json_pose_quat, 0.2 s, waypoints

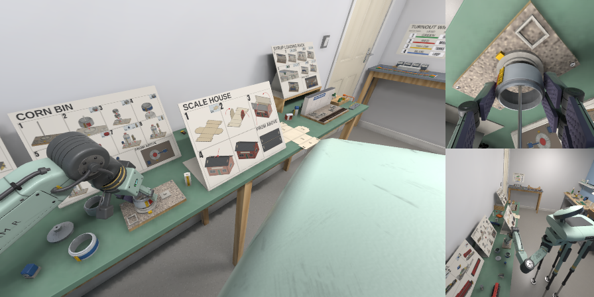R 605 -221 60, 19 -37 -91, 88 47 0, 57. Base. Head -54 35. Camera 207 -71 479, 48 -66 -58, -81 -58 0
{"arm": {"position": [0.605, -0.221, 0.060], "rotation": [0.182, 0.502, 0.838, -0.111], "gripper": 0.057}, "base": [0.000, 0.000, 0.000], "head": [-0.948, 0.619]}

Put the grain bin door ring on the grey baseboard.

{"arm": {"position": [0.605, -0.221, 0.053], "gripper": 0.055}, "head": [-0.946, 0.619]}
